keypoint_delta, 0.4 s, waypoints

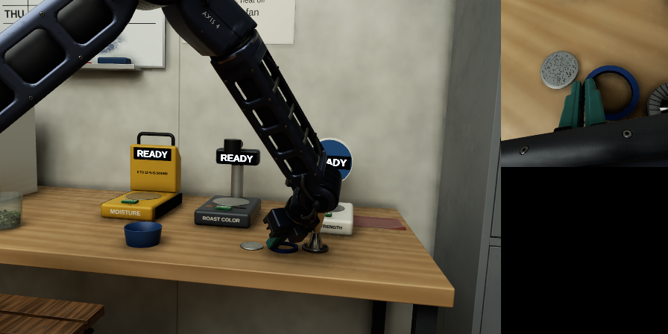R 64 312 998, -36 71 61, 86 0 51, 4. Camera 1231, 0 13 99, 100 -3 0

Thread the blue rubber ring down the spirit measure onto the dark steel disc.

R501484501500498500492499496
